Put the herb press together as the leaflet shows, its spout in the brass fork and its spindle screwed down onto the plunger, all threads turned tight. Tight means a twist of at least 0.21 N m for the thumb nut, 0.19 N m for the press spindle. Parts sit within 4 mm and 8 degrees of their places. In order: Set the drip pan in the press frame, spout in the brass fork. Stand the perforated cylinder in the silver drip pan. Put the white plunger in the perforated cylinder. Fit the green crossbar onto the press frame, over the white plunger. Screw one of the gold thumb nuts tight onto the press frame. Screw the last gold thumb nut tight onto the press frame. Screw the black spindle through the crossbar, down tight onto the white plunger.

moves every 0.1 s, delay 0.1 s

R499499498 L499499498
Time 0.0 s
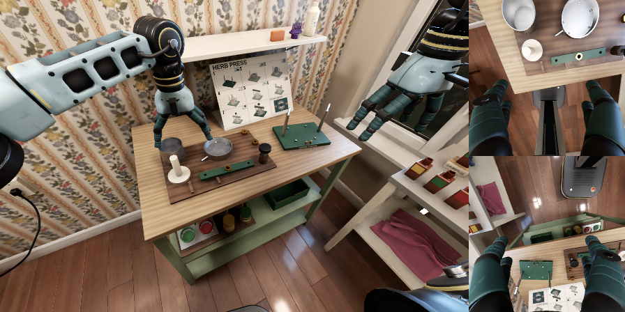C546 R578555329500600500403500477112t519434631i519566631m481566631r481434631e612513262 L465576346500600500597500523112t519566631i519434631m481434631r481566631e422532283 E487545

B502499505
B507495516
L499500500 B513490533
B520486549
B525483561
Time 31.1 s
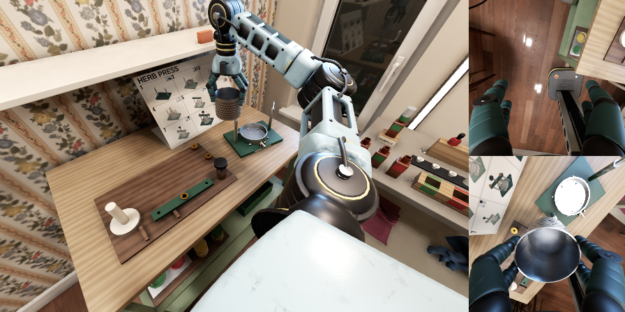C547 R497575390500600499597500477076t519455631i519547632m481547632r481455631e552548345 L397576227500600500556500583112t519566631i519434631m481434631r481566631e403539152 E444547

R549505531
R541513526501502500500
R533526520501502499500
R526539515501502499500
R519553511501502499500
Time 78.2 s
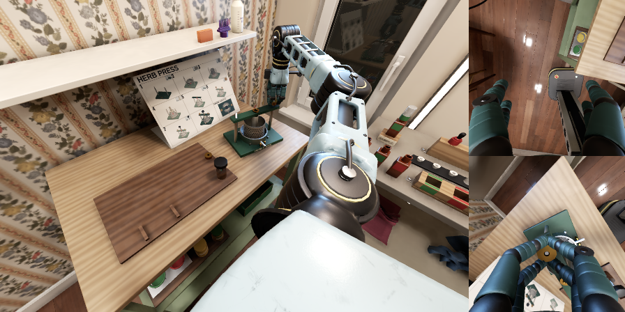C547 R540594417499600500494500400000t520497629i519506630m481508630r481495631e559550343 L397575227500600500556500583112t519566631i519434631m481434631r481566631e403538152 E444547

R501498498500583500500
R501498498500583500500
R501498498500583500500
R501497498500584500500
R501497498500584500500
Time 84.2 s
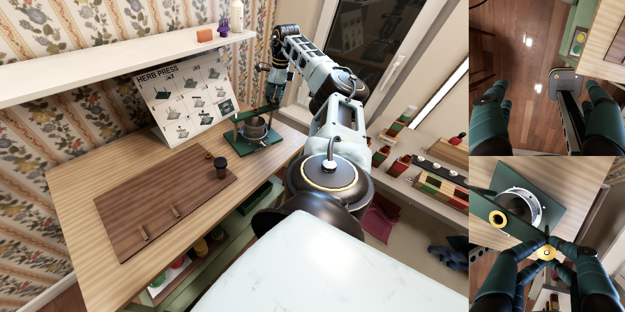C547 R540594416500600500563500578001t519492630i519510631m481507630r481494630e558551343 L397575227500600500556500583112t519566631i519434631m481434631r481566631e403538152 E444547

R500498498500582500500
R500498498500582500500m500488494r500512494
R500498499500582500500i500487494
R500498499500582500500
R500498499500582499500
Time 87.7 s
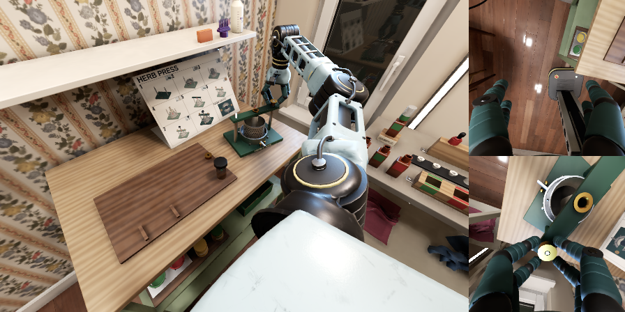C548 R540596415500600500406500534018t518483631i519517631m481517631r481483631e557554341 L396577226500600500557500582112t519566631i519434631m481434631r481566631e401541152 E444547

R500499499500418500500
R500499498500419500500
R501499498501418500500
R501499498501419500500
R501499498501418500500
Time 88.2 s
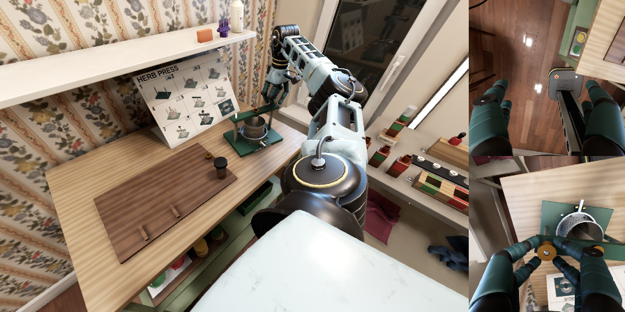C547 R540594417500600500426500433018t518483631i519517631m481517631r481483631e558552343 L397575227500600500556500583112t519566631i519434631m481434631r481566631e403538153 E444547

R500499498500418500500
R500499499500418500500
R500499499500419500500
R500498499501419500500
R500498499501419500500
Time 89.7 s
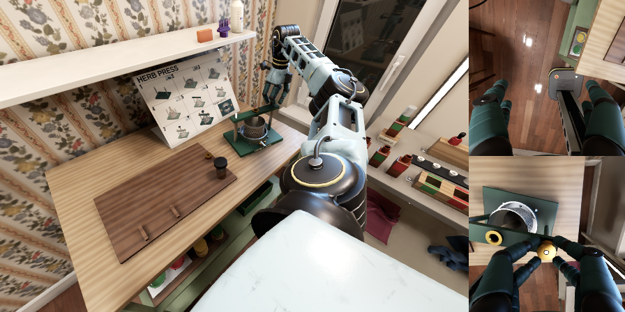C548 R540596415500600500568500573017t518483631i519516631m481516631r481483631e558554341 L396577226500600500557500582112t519566631i519434631m481434631r481566631e401541152 E444547

R500499499500436500500t500505500i500495500m500494500r500505500
R500499499500453500500t500499500i500497500m500494500r500505500
R500499498500471500500i500500499m500494500r500505500
Rt500501499i500498499m500498499r500501499
Rt500506498i500492497m500494497r500506497
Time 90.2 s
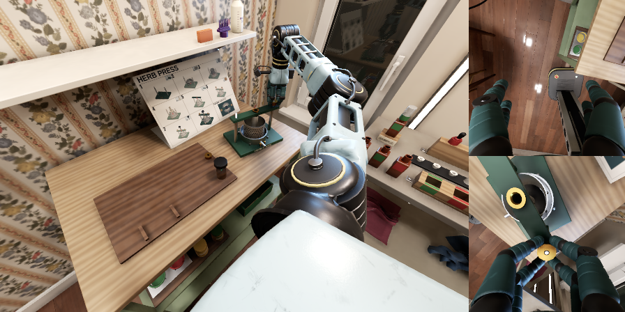C547 R540594417500600500494500600008t519488631i519512632m481508632r481490632e558552343 L397575227500600500556500583112t519566631i519434631m481434631r481566631e403538152 E444547

R500499498t500509497i500487495m500490494r500510495
Rm500490495
hold
R500498498500513500500i500490496
R500498498500536500500
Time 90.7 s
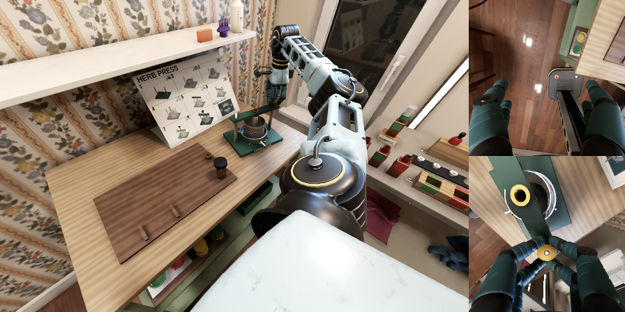C547 R540594417500600500490500599003t519491630i519510631m481506630r481491630e558552343 L397575227500600500556500583112t519566631i519434631m481434631r481566631e403538152 E444547

R500498498500558500500
R500498498500573500500t499506498i500489496m500490496r500510496
R500498498500579500500t499507498i500488495m500489495r500511495
R500498498500581500500t499508497i500487494m500487494r500513494
R500498498500581500500
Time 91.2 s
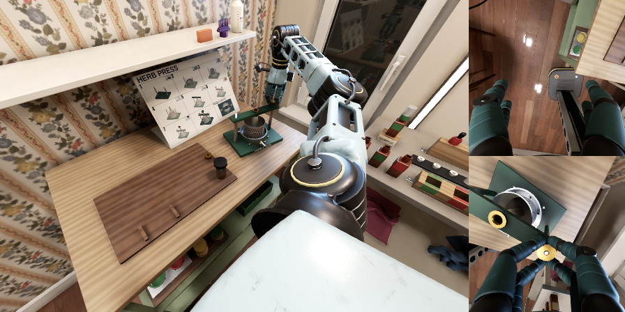C547 R540594417500600500563500578001t519491630i519508631m481507631r481492630e557552343 L397575226500600500556500583112t519566631i519434631m481434631r481566631e403538152 E444547

R500498498500581500500r500512494
R500498498500582500500
R500498498500582500500
R500498498500582500500
R500498499500582500500
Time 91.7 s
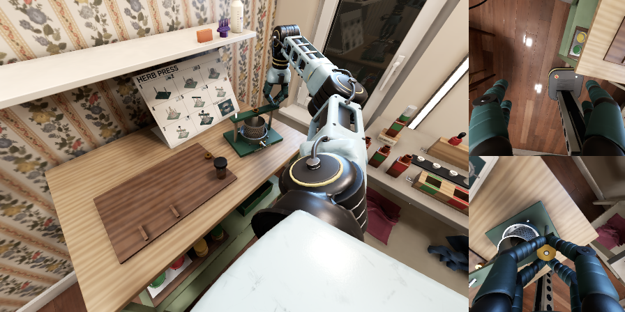C548 R540597415499600500600500491000t519492630i519508630m481506631r481492630e557555341 L396577226500600500557500582112t519566631i519434631m481434631r481566631e401541152 E444547

R500498499500582500500
R501498499500582500500
R501499499500582500500
R501499499500582500500
R501498499500582500500
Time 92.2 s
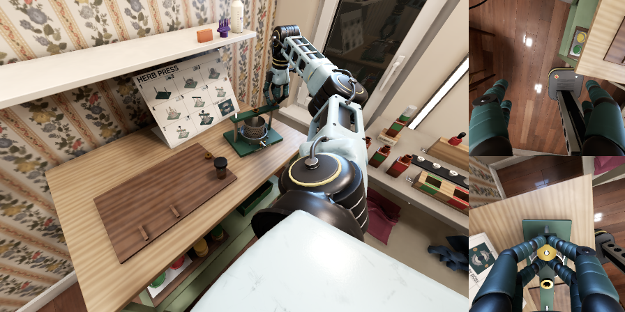C548 R540597415499600500539500408000t519492630i519508630m481507631r481492630e557555341 L396577226500600500557500582112t519566631i519434631m481434631r481566631e401541152 E444547

R501498499500582500500
R501498498500581500500
R501498498500581500500
R501498498500582500500
R501498498499582500500
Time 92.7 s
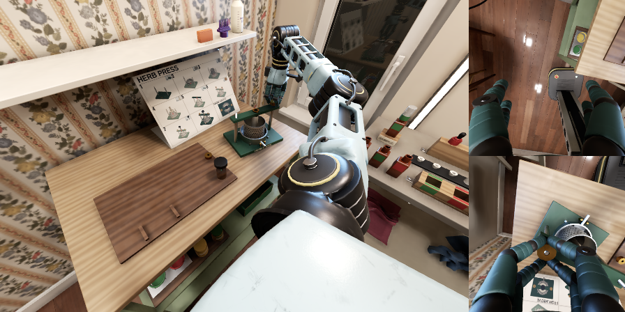C547 R540594417500600500430500428000t519492630i519508631m481507631r481492630e558553343 L397575227500600500556500583112t519566631i519434631m481434631r481566631e403538153 E444547

R501498498500582500500
R501498498500582500500
R501499498500582500500
R501498498500582500500
R501498498500576500500t500506497i500489494m500489494r500510495
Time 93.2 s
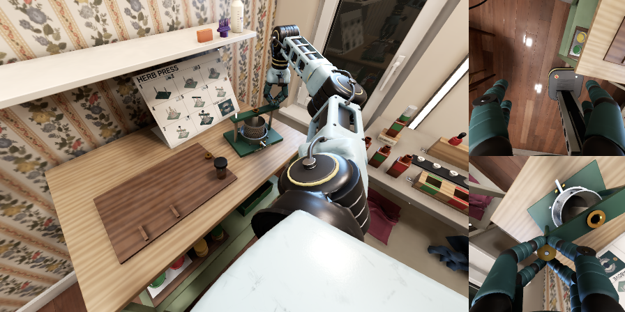C547 R540595417500600500404500528000t519492630i519508630m481507631r481492630e558553343 L397575226500600500556500583112t519566631i519434631m481434631r481566631e403538152 E444547

R501498498500565500500t500500499i500497497m500498497r500502498
R501498498500547500500t500494501i500506500m500507500r500494501
R501498498501528500500t499492501i500508501m500510501r500491501
Rt499492501i500509501m500510501r500490501
Ri500507501m500508501
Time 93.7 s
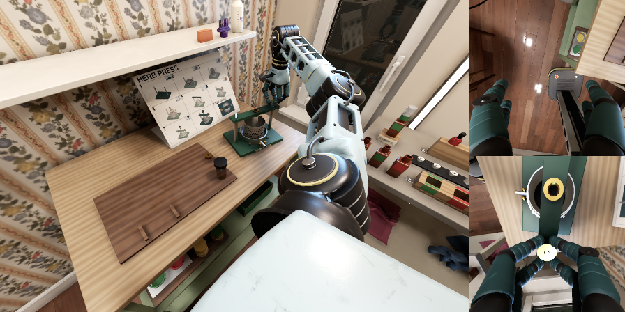C547 R540594417500600500446500584012t519486631i519514631m481513631r481487631e558553343 L397575226500600500556500583112t519566631i519434631m481434631r481566631e403538152 E444547

R500500498t500498500m500503500r500497500
Ri500501500
Ri500499500m500499500r500501500
hold
R500499498500487500500
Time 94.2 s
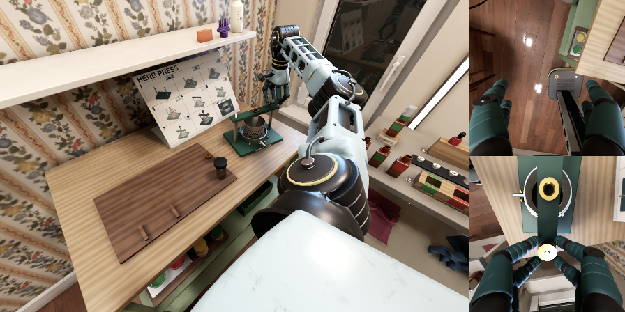C547 R540595417500600500448500585020t518482631i519518631m481518631r481482631e558553343 L397575227500600500556500583112t519566631i519434631m481434631r481566631e403538152 E444547

R500499499500465500500
R500499499500442500500
R501499499500428500500
R501499498500422500500
R501499498500420500500
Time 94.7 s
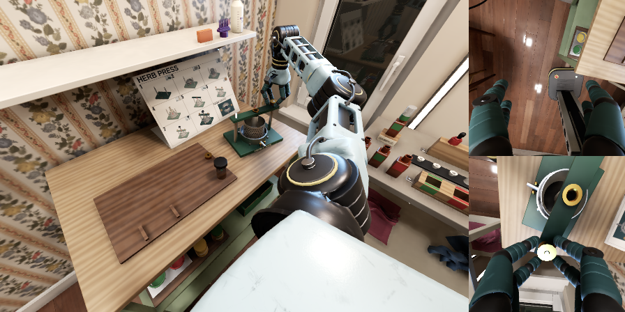C547 R540595417500600500415500552019t519482631i519517631m481517631r481483631e558553343 L397575227500600500556500583112t519566631i519434631m481434631r481566631e403538153 E444547

R500499498500419500500
R500499498500418500500
R500499498500418500500
R500499498500418500500
R500499498500418500500
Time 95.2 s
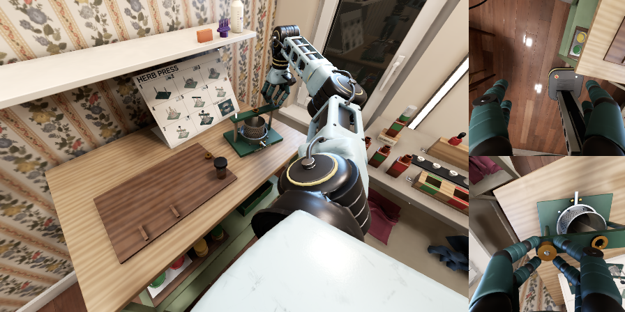C548 R540597415500600500413500451019t519482631i519517631m481517631r481483631e557555341 L396577226500600500557500582112t519566631i519434631m481434631r481566631e401541152 E444547

R500499499501419500500
R500499499501419500500
R501499499501419500500
R501498498500418500500
R501498498500418500500
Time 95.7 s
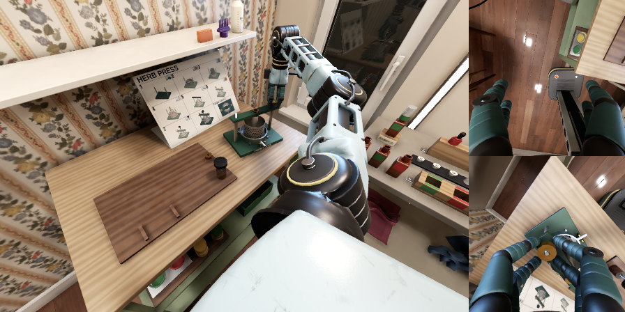C547 R540595417500600500502500400019t519482631i519517631m481517631r481483631e558553343 L397575227500600500556500583112t519566631i519434631m481434631r481566631e403538153 E444547

R500499498500418500500
R500499498501418500500
R500499499501418500500
R500499499501419500500
R500499499500419500500
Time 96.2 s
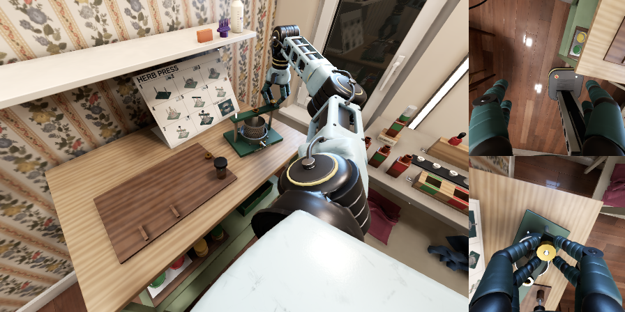C547 R540594417500600500589500455019t519482631i519517631m481517631r481483631e558553343 L397575227500600500556500583112t519566631i519434631m481434631r481566631e403538152 E444547

R500499498500419500500
R500499498500418500500
R500499498500418500500
R501499498500418500500t500505500i500495500m500495500r500505500
R501499499500418500500
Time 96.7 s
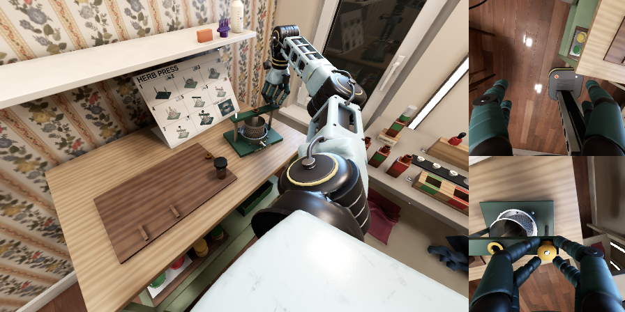C547 R540594417500600500582500557019t519482631i519517631m481517631r481483631e558553343 L397575227500600500556500583112t519566631i519434631m481434631r481566631e403538153 E444547

R501499499500425500500t500505500i500495500m500495500
R500499499500436500500t500505500i500495500m500495500r500505500
R500499498500453500500t500505500i500495500m500495500r500505500
R500499498500471500500t500499500i500497500m500495500r500501500
R501499498t500501499i500496498m500497498r500503498
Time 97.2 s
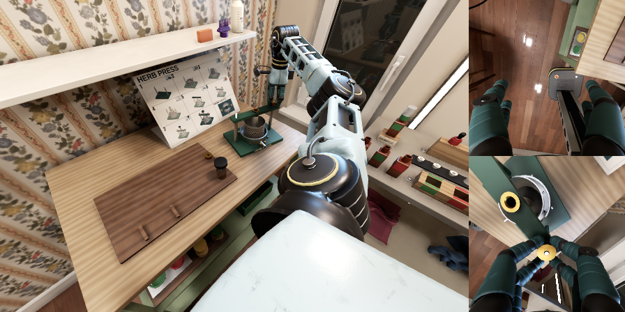C547 R540595417500600500502500600006t519490631i519512631m481511631r481488631e558553343 L397575227500600500556500583112t519566631i519434631m481434631r481566631e403538152 E444547

Rt500504498i500491496m500492496r500508496
Rt500509496i500486493m500489494r500513494
Rt500509496i500486493m500488494r500513494
Rr500511495
R500498498500513500500
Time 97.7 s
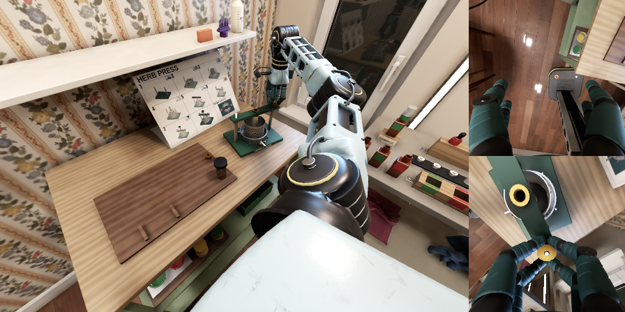C547 R540595417500600500490500599001t519492630i519509630m481507630r481492630e558553343 L397575227500600500556500583112t519566631i519434631m481434631r481566631e403538152 E444547

R500497498500536500500
R500497498500558500500
R500498498501572500500
R500498498501578500500
R500498498501581500500
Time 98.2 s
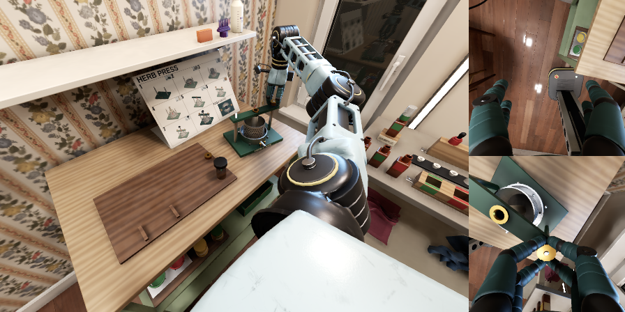C547 R540595417500600500545500589000t519492630i519508630m481507630r481492630e557553343 L397575226500600500556500583112t519566631i519434631m481434631r481566631e403538152 E444547

R500498498500582500500
R500498498500582500500
R500498498500582500500
R500498498501582500500
R500498498501582500500
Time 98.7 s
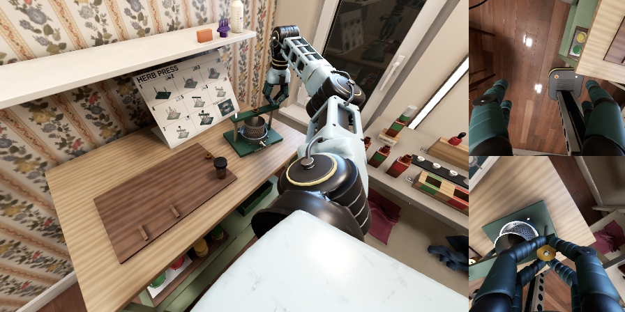C548 R540597415500600499600500502000t519492630i519508630m481507630r481492630e556556342 L396577226500600500557500582112t519566631i519434631m481434631r481566631e401541152 E444547

R500498498501582500500
R501498499500581500500
R501498499500581500500
R501498499500582500500
R501498499500582500500
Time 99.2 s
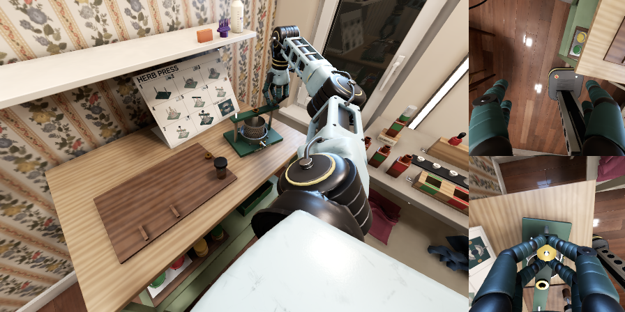C548 R540597415500600500549500413000t519492630i519508630m481507630r481492630e557556342 L396577226500600500557500582112t519566631i519434631m481434631r481566631e401541152 E444547

R501498498500582500500
R501498498500582500500
R501498498500582500500
R501498498500582500500
R501498498500582500500
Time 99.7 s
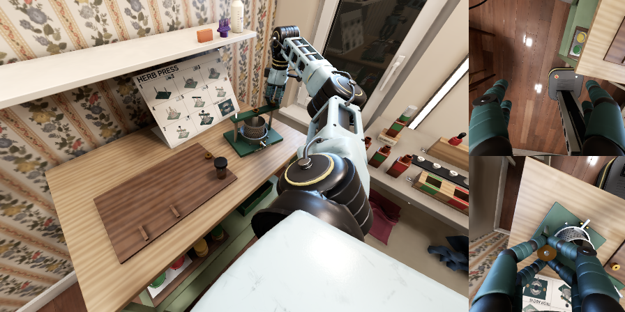C547 R540595417500600500447500415000t519492629i519508630m481507630r481493629e558553343 L397575227500600500556500583112t519566631i519434631m481434631r481566631e403538152 E444547

R501498498500582500500
R501498498500581500500
R501498498500581500500
R501498498500582500500
R501498498500582500500
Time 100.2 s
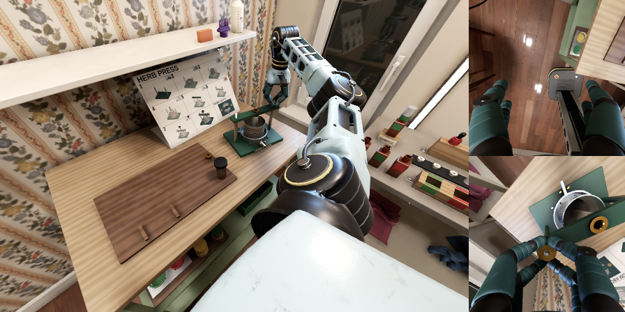C547 R540595417500600500401500517000t519492630i519508630m481507630r481493629e558554343 L397575227500600500556500583112t519566631i519434631m481434631r481566631e403538152 E444547

R501498498500576500500t499503499i500494498m500494498r500505498
R501498498500565500500t499500500i500501500m500501500r500501500
R501498498500547500500t500498500i500502500m500502500r500498500
R501498498500528500500t500496500i500504500m500504500r500496500
Rt500494500i500505500m500506500r500493500
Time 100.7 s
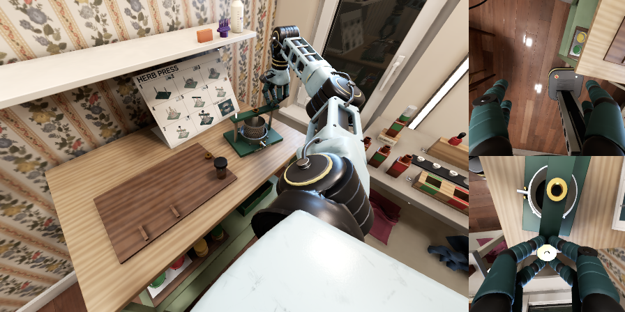C547 R540595417500600500441500581004t519490630i519510630m481510630r481492630e557554343 L397575227500600500556500583112t519566631i519434631m481434631r481566631e403538152 E444547

Rt499493500i500507500m500508500r500491500
Rt499494501i500507500r500492501
Rt500497501i500506501m500503501r500496501
Rt500499501i500502501r500499501
R500499498500488500500i500500501
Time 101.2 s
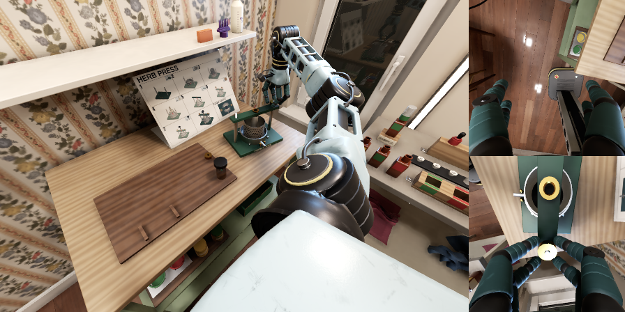C548 R540597415500600500448500585020t519482631i519519631m481517631r481482631e557556342 L396577226500600500557500582112t519566631i519434631m481434631r481566631e401541152 E444547

R500499498500465500500i500498500
R500499498500442500500
R500499498500428500500
R500499498500422500500
R500499498500420500500
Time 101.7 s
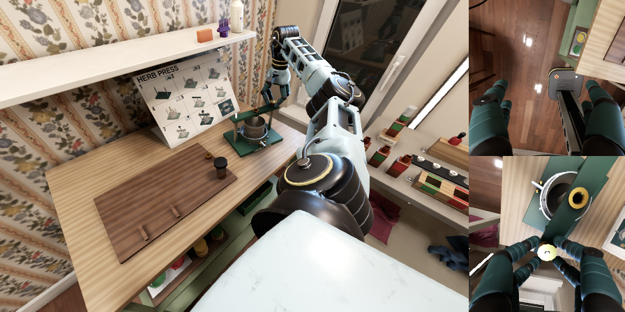C548 R540597415500600500406500534018t519483631i519517631m481517631r481483631e557556342 L396577226500600500557500582112t519566631i519434631m481434631r481566631e401541152 E444547

R500499498500419500500
R500499498500419500500
R501499498500418500500
R501499499500418500500
R501499499500418500500
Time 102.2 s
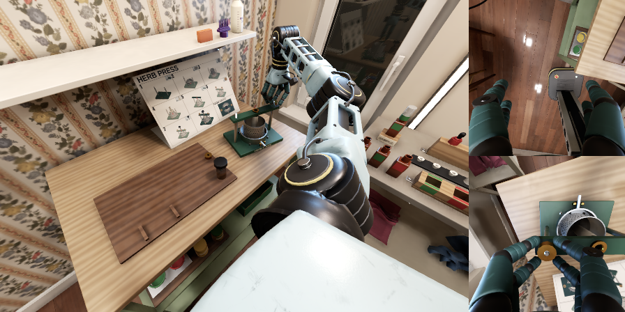C547 R540595417500600500419500442018t519483631i519517631m481517631r481483631e557554343 L397575227500600500556500583112t519566631i519434631m481434631r481566631e403538153 E444547

R500499499500419500500
R500499498501419500500
R500499498501419500500
R500499498501419500500
R500499498500419500500
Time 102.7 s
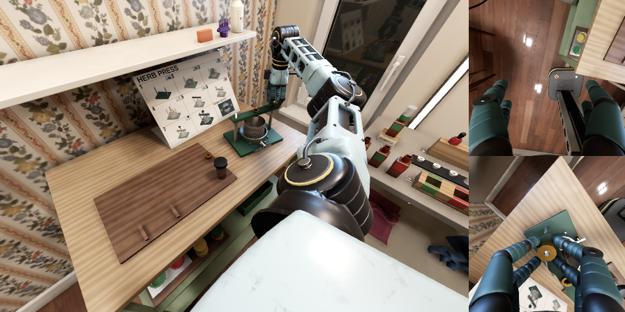C547 R540595417500600500512500401018t519483631i519517631m481517631r481483631e558554343 L397575227500600500556500583112t519566631i519434631m481434631r481566631e403538152 E444547

R500499499500419500500
R500499499500418500500
R500499499500418500500
R501499498500418500500
R501499498500419500500
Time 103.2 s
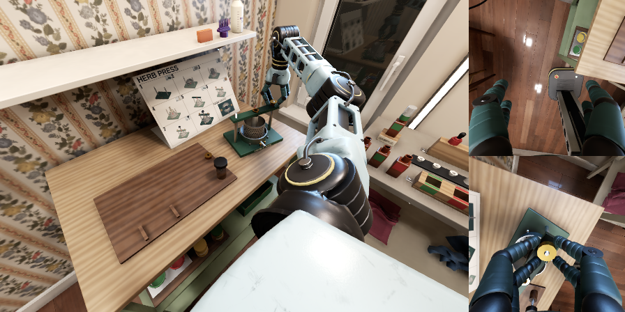C547 R540595417500600500593500464018t519483631i519517631m481517631r481483631e557554343 L397575227500600500556500583112t519566631i519434631m481434631r481566631e403538153 E444547

R501499498500419500500
R500499498500419500500
R500499498500418500500
R500498498500418500500t500505500i500495500m500494500r500505500
R500498499500418501500
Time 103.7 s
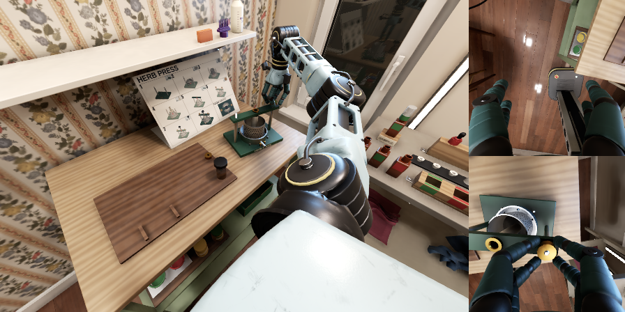C547 R540595417500600500576500565018t519483631i519517631m481517631r481483631e557554343 L397575227500600500556500583112t519566631i519434631m481434631r481566631e403538153 E444547

R500499499500425501500t500505500i500495500m500494500r500505500
R500499499500436500500t500505500i500495500m500494500r500505500
R501499498500453500500t500505500i500495500m500494500r500505500
R501499498500471500500t500501500i500497500m500494500r500502500
Rt500502499i500497499m500497499r500503499
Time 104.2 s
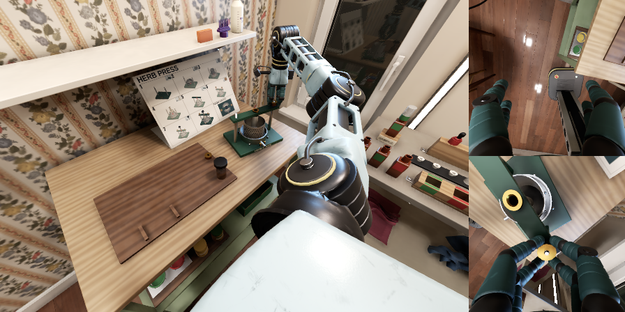C548 R540597415500600500496500600006t519490632i519512632m481509632r481489632e557556342 L396577226500600500557500582112t519566631i519434631m481434631r481566631e401541152 E444547

Rt499505498i500491496m500492496r500508497
Rt499509496i500486493m500487493r500513494
Rt499510495i500484492m500485492r500514493
Rr500513494
R500498498501513500500i500486494
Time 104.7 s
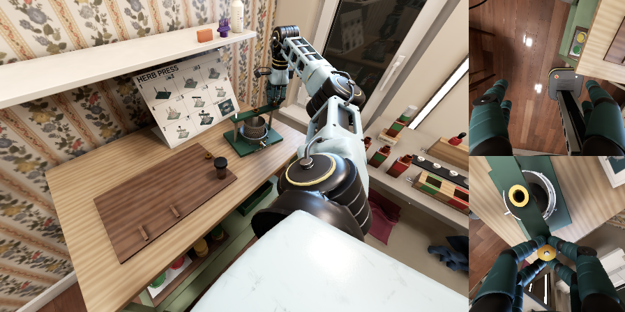C547 R540595417500600500491500600000t519492630i519509630m481507631r481493630e557553343 L397575227500600500556500583112t519566631i519434631m481434631r481566631e403538152 E444547

R500498498501535500500t499508497
R500498498500557500500
R501498498500570500500
R500498498500576500500
R500498498500578500500
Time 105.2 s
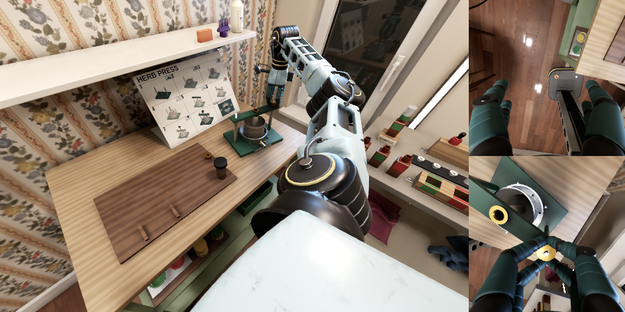C547 R540595417500600500545500589000t519493630i519508630m481506630r481493630e557554343 L397575227500600500556500583112t519566631i519434631m481434631r481566631e403538152 E444547

R500498498500579500500
R500498498501580500500
R500498498501580500500
R500498498501580500500
R500498498500579500500
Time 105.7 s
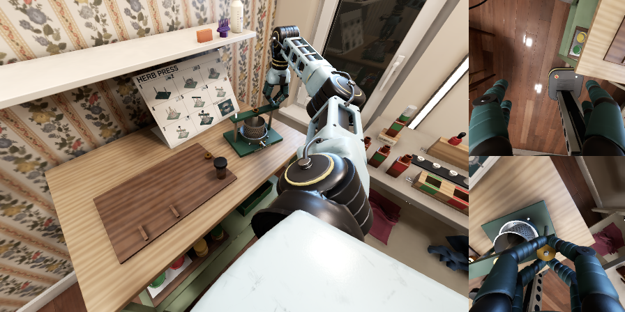C548 R540597415500600500600500495000t519493630i519507630m481506630r481493630e557556341 L396577226500600500557500582112t519566631i519434631m481434631r481566631e401541152 E444547

R500498498500579500500
R500499498500579500500
R500499499500580500500
R500498499500580500500
R501498499500580500500
